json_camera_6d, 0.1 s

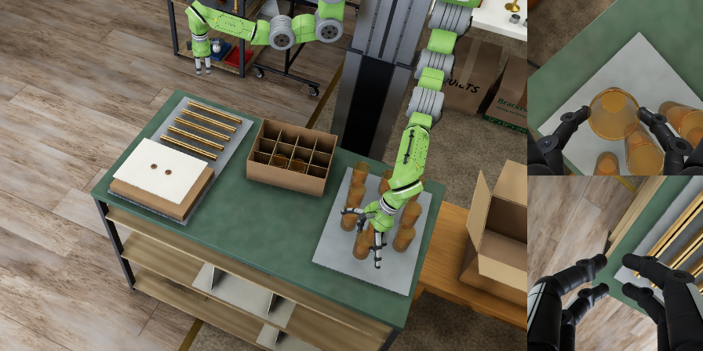R -239 -420 1992, -3 61 79, 20 78 -59, 15, tips 19 -15 146, 18 15 147, -18 15 146, -18 -15 147. L 301 194 1545, -35 67 65, -40 -74 55, 126, tips 18 98 131, 18 -104 128, -18 -35 149, -18 33 149. Base. Camera 1482, 3 -61 -79
{"right": {"position": [-0.239, -0.420, 1.992], "rotation": [0.980, -0.137, 0.143, 0.196, 0.783, -0.591], "gripper": 0.015, "thumb": [0.019, -0.015, 0.146], "index": [0.018, 0.015, 0.147], "middle": [-0.018, 0.015, 0.146], "ring": [-0.018, -0.015, 0.147]}, "left": {"position": [0.301, 0.194, 1.545], "rotation": [-0.849, 0.071, -0.523, -0.398, -0.737, 0.546], "gripper": 0.126, "thumb": [0.018, 0.098, 0.131], "index": [0.018, -0.104, 0.128], "middle": [-0.018, -0.035, 0.149], "ring": [-0.018, 0.033, 0.149]}, "base": [0.000, 0.000, 0.000]}

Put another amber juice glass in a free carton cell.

{"right": {"position": [-0.239, -0.420, 1.992], "rotation": [0.980, -0.137, 0.143, 0.196, 0.782, -0.591], "gripper": 0.015, "thumb": [0.019, -0.015, 0.146], "index": [0.018, 0.016, 0.147], "middle": [-0.018, 0.016, 0.146], "ring": [-0.018, -0.015, 0.147]}, "left": {"position": [0.300, 0.158, 1.509], "rotation": [-0.892, -0.020, -0.452, -0.274, -0.771, 0.575], "gripper": 0.126, "thumb": [0.018, 0.098, 0.130], "index": [0.018, -0.104, 0.128], "middle": [-0.018, -0.020, 0.146], "ring": [-0.018, 0.018, 0.146]}, "base": [0.000, 0.000, 0.000]}
